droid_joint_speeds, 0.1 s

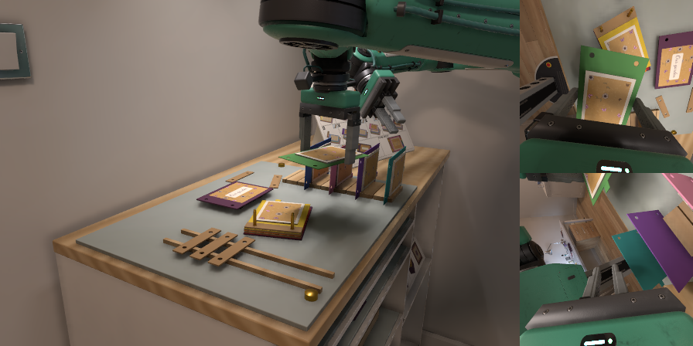R joints 88 26 -93 102 -39 73 6, 408 36 177, -69 43 -58, 51 -28 -81, 22. L joints 104 56 -104 125 94 -83 -34, 469 237 142, 1 0 -100, 98 -21 1, 104. Torso joints 639. Base. Camera 94 936 335, 59 -76 -29, -79 -61 0

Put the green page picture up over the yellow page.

[0.27, -0.12, -0.15, 0.11, -0.37, 0.15, 0.01, 0.80, -0.11, 0.02, -0.07, -0.25, -0.08, 0.08, 0.42, 0.11, -0.003, 0.000, 0.000, 0.00]
